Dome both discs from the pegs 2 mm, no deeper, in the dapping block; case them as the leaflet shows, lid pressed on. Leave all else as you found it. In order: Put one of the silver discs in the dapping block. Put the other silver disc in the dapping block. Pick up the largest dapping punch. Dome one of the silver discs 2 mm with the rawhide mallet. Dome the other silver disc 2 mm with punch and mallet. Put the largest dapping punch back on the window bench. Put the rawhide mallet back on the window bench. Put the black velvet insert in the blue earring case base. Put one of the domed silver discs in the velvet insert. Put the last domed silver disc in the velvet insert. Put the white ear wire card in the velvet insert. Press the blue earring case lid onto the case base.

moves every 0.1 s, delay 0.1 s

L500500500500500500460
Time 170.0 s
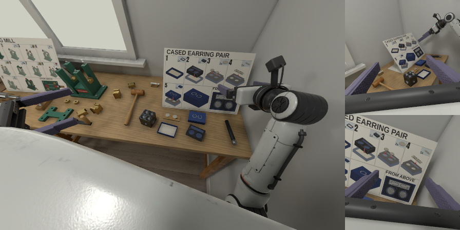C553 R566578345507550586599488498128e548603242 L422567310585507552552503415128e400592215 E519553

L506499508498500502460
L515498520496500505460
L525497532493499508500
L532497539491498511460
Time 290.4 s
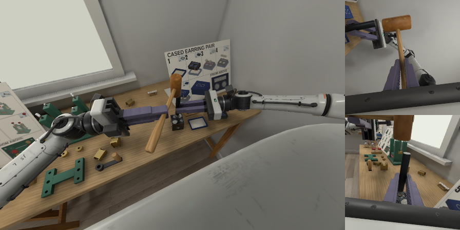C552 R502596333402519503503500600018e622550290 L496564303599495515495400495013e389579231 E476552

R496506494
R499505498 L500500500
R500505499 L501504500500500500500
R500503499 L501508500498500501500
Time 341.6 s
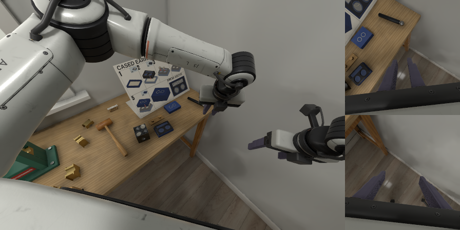C548 R597609285516594530588500453094e632544205 L553595330510592538596500473027e474512311 E519548

hold
hold
hold
hold
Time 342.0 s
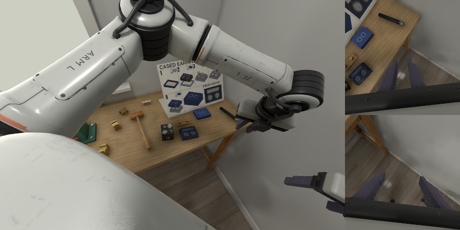C547 R606609266521594526578500437094e625544181 L571595318517592535590500456027e489512314 E530547

hold
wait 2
L498492512497505497518
L494484525494509493500
L485480533491512490500
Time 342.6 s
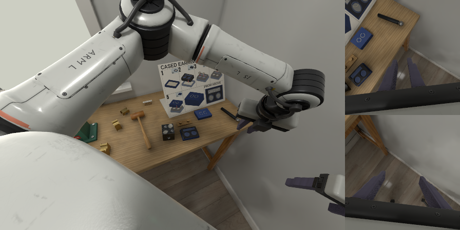C547 R606609266521594527578500437094e624544181 L570593322522592531587496451027e482512319 E530547

L478481533490515488500
L472484530491515487500
L467488524492514488500
L464492519493513489500
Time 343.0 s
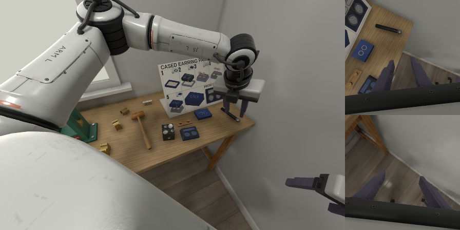C547 R606609266521594527578500437094e625544180 L560585335543589512572474436045e453518331 E530547

L462496515494512489500
L461499511494511490500
L461502508494510490500
L462505505495510490500
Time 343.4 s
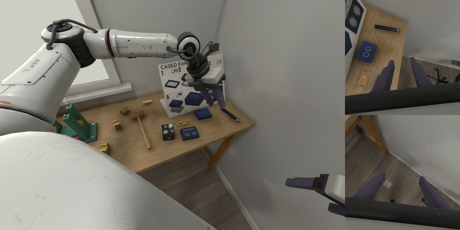C547 R606609266521594527578500437094e625544180 L543583341558581495555457428045e427529331 E530547

L461507503496509491500
L461509501496509491500
L462511499496509491500
L462513497496508491500
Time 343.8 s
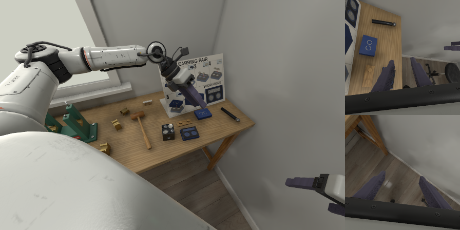C547 R606609266521594527578500437094e625544180 L526587342568571481537445425045e409538325 E530547

L462515494496508491500
L463517492496508491500
L463519491497507491500
L462522489497506492500
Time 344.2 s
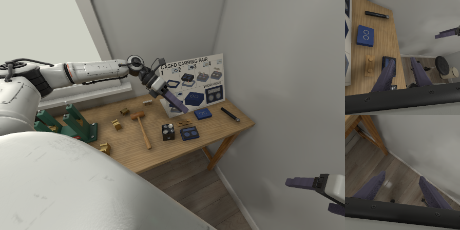C547 R606609266521594527578500437094e625544180 L509593339574560469520436425045e397544317 E530547

L462524488498505493500
L466524487499503496500
L474521489
L486513493
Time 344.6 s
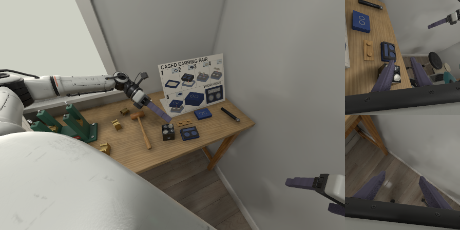C547 R606609266521594526578500437094e625544180 L493604334577552464510433426045e389545309 E530547

hold
hold
hold
hold
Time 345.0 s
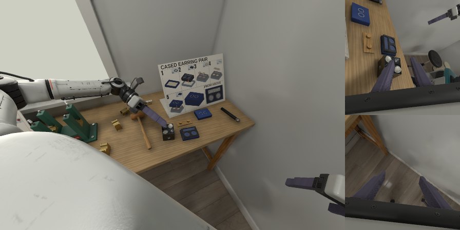C547 R606609266521594526578500437094e625544181 L491606333577552464510433426045e388545309 E530547

L508503509
L517507516499501501500e519505518
L519513517
L515517514
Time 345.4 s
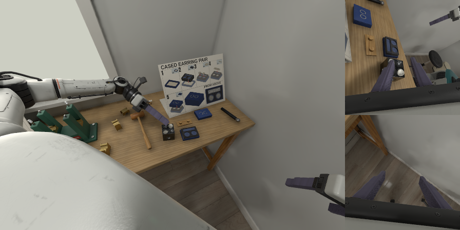C547 R606609266521594526578500437094e625544181 L496607338576553462510433427045e395547315 E530547

L508521508
L502521503
L500517501
L500512500
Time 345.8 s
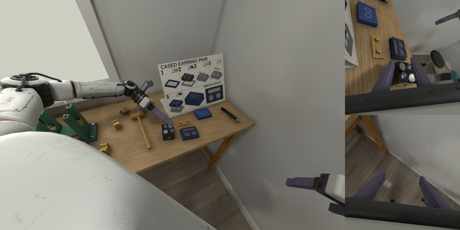C547 R606609266521594526578500437094e625544180 L499616340576553462510432427045e399551317 E530547

L500506501
L500503502
L499502503
hold
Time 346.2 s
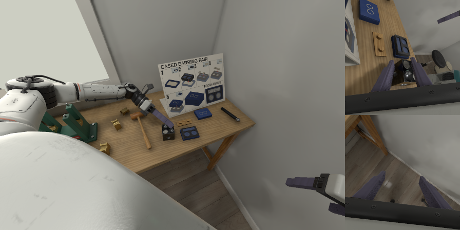C547 R606609266521594526578500437094e625544181 L499618341576552462510433427045e400552318 E530547

L499503502
L500505502
L500506502
L499506502
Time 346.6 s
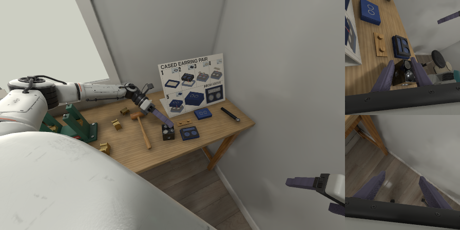C547 R606609266521594527578500437094e625544181 L499619342577552462510432427045e401552318 E530547

L499506501
L500504500
L500505501
L499505502
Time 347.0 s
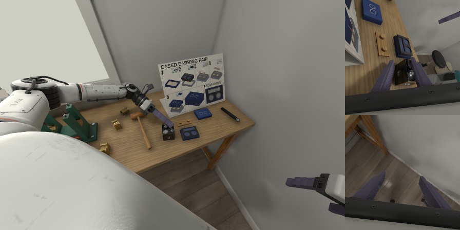C547 R606609266521594526578500437094e625544181 L499620343577552462510432427045e402553319 E530547

L499505502
L499504502
L500504502
L500504502
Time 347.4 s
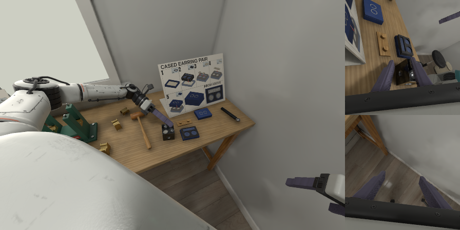C547 R606609266521594526578500437094e625544181 L499620344577552462510432427045e402553319 E530547

hold
L499503502
L500500501
L500496500
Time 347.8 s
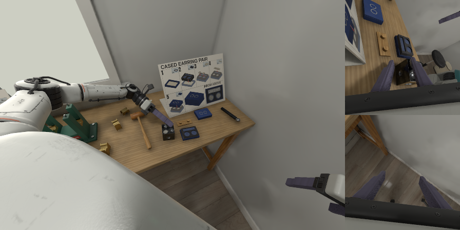C547 R606609266521594526578500437094e625544181 L499620344576552462510432427045e402553319 E530547

L500491500
L500487499501501501481
L500489499502505507500
L501492499504509514500
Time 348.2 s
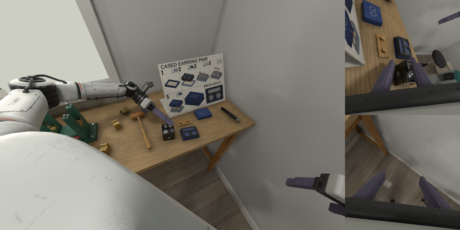C547 R606609266521594526578500437094e625544181 L498616343575554461510433426041e402550319 E530547

L501493499505511518500
L500493500504512518500
L499494500504512518500
L499494500504512518500
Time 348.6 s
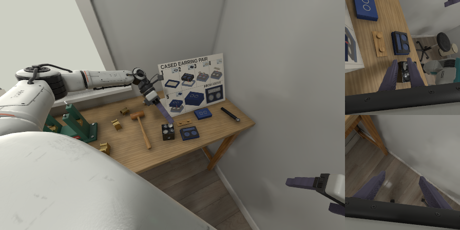C547 R606609266522594526578500437094e625544181 L499613343551573455514442420026e412545326 E530547

L499494500505512518500
L499494499505511518500
L499494499505511518500
L498495499504511517500e536485510
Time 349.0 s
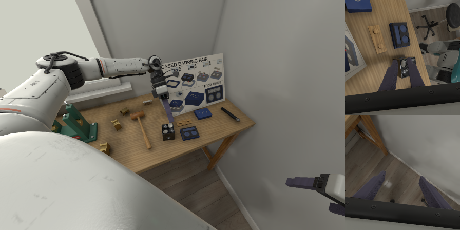C547 R606609266522594526578500437094e625544181 L498611343521587455514452414026e426539331 E530547

L497499498502507511500
L496503497
L496504498
L498502499
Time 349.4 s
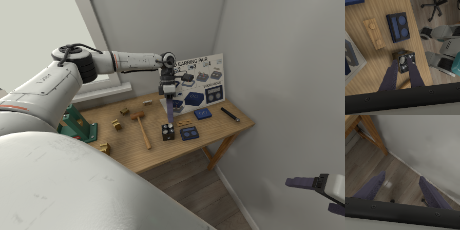C547 R606609266521594526578500437094e625544181 L497611342505590456513456411026e431537332 E530547

hold
hold
hold
L500503499
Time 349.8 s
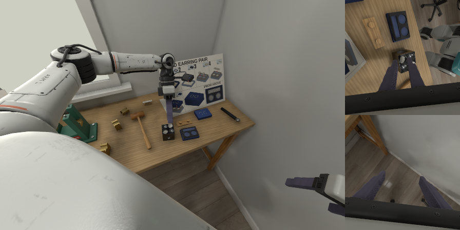C547 R606609266521594526578500437094e625544181 L496611342505590456512456411026e430537332 E530547

L501507497501500499500
L501508496
L500507497
L500506497
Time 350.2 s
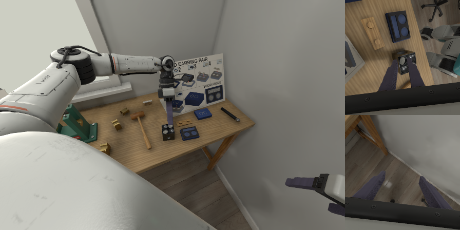C547 R606609266521594526578500437094e625544181 L497614341506590457512456411026e429538332 E530547

L500505497
L500503499
hold
hold
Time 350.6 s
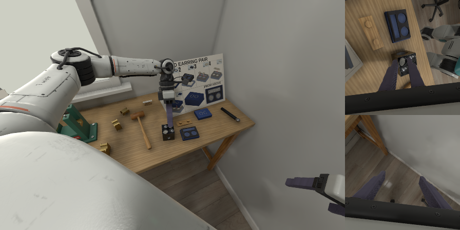C547 R606609266521594526578500437094e625544181 L497616340506590457512457411026e429539332 E530547

L500500500500500500496
hold
hold
L500500500500500500496
hold
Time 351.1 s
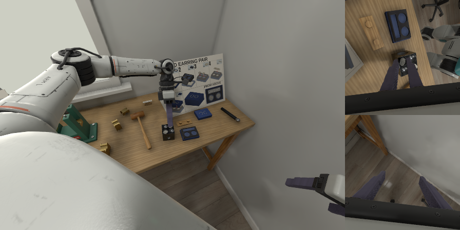C547 R606609266521594526578500437094e625544180 L496616340506590457512457411018e429539332 E530547

L501500498500500500496
hold
L500500499499500500496
hold
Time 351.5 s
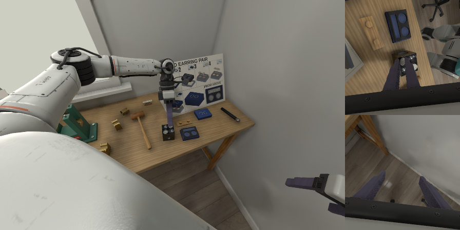C547 R606609266521594526578500437094e625544181 L497615340506590457512457411010e429539332 E530547

L500501500500500500497
hold
L500501500500500500497
hold
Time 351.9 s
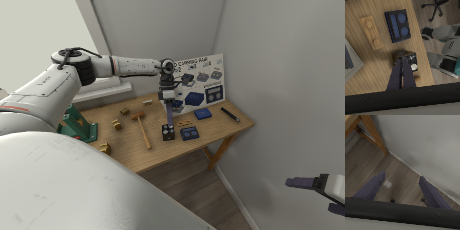C547 R606609266521594526578500437094e625544181 L497615340506590457512457411002e429539332 E530547

hold
hold
hold
L499500500
L499495502
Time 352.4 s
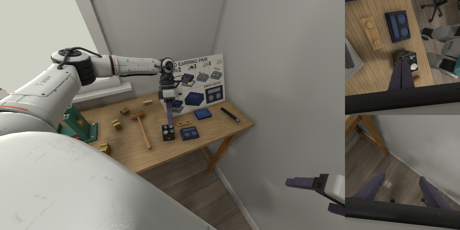C547 R606609266521594526578500437094e625544181 L497615341507590457512456411000e429539332 E530547

L499488506501498500500
L501484507502495501500
L506486503503487502500
L511490499504479503500
